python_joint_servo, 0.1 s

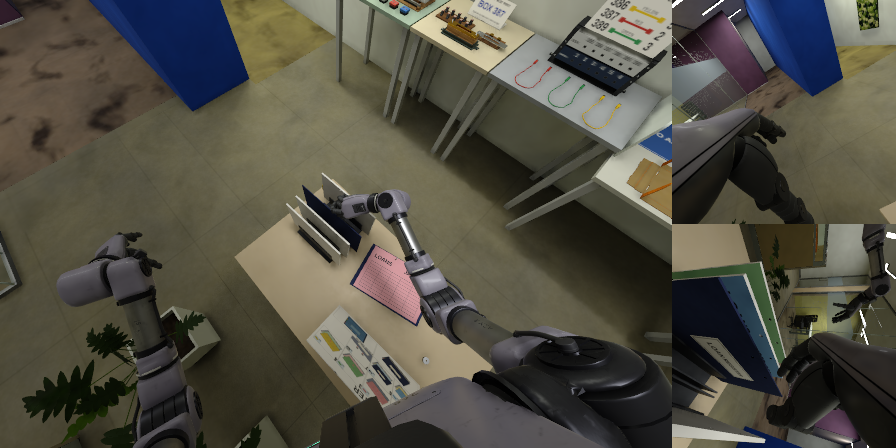R joints 9 8 89 58 -65 -127, 561 -187 1052, 76 13 -64, -18 98 -1, 40, tips 15 19 124, 23 74 126, 5 74 125, -11 40 66, -27 38 59. L joints 15 23 96 10 -68 27, 579 431 1168, 14 -6 -99, -92 -39 -11, 96, tips 15 12 123, 26 -105 124, 5 -106 125, -16 -106 122, -40 -102 103. Torso joints 733. Base. Camera 213 -21 1820, 34 -14 -93, -37 -93 0
right.servo_j([0.152, 0.133, 1.556, 1.013, -1.135, -2.208])
right.gripper.move(0.040)
right.move_thumb(0.015, 0.019, 0.124)
right.move_index(0.023, 0.074, 0.126)
right.move_middle(0.005, 0.074, 0.125)
right.move_ring(-0.011, 0.040, 0.066)
right.move_little(-0.027, 0.038, 0.059)
left.servo_j([0.254, 0.395, 1.668, 0.177, -1.188, 0.476])
left.gripper.move(0.096)
left.move_thumb(0.015, 0.012, 0.123)
left.move_index(0.026, -0.105, 0.124)
left.move_middle(0.005, -0.106, 0.125)
left.move_ring(-0.016, -0.106, 0.122)
left.move_little(-0.040, -0.102, 0.103)
torso.move(0.733)
base.move(0.000, 0.000, 0.000)

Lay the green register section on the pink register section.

right.servo_j([0.146, 0.134, 1.559, 1.014, -1.135, -2.207])
right.move_index(0.022, 0.074, 0.126)
left.servo_j([0.248, 0.396, 1.671, 0.177, -1.189, 0.478])
base.move(-0.035, -0.004, 0.080)
